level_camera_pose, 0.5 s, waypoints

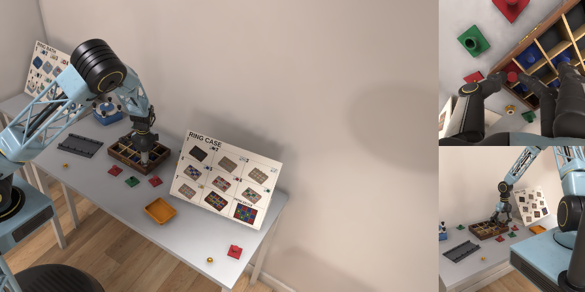R -224 1130 1165, -1 100 6, -23 -6 97, 19, tips 0 -21 176, 30 99 175, 0 22 178, -30 99 175. Camera 1987, 7 65 75, 99 -11 0
R444783541499600506477494597019t500500500i500500500m500500500r500500500

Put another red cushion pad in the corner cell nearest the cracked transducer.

R444777541499600506477494597025t500496500i500513493m500502500r500512493
